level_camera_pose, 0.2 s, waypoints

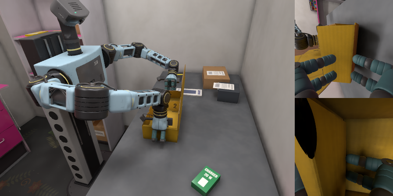R 20 571 584, -3 99 -15, 24 16 96, 8, tips 19 -14 106, 19 11 104, -19 11 104, -19 -14 106. L 91 486 870, -23 40 -89, 10 92 39, 28, tips 18 23 109, 19 -21 109, -19 -21 109, -19 21 108. Base. Camera 1342, -4 50 87, 100 7 0
R505643396497599485524516596008t500500500i500500500m500500500r500500500 L523621467477540411510592539028t500500500i500500500m500500500r500500500 B500500500

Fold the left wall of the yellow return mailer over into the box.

R505644396496599484524516596012t500504497i500506507m500503506r500506495 L523622468477541411510591539034t500503501i500496501m500496501r500505502
